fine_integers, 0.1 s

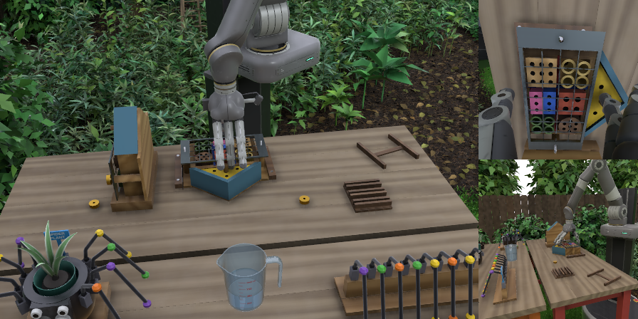R 250 -336 90, 2 -1 -100, 82 -58 2, 152, tips 0 -92 176, 30 124 158, 0 87 179, -30 123 159. Base. Camera 1219 -1091 863, -64 53 -56, 65 76 -4
24966,-33584,8976,27732,14374,130,15230,0,-9203,17606,3034,12419,15752,0,8742,17950,-3034,12262,15855,0,0,0

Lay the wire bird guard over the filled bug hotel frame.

24992,-33678,9074,27742,14337,128,15230,0,-9014,17606,3034,12461,15731,0,8999,17798,-3034,12444,15648,2,0,-4
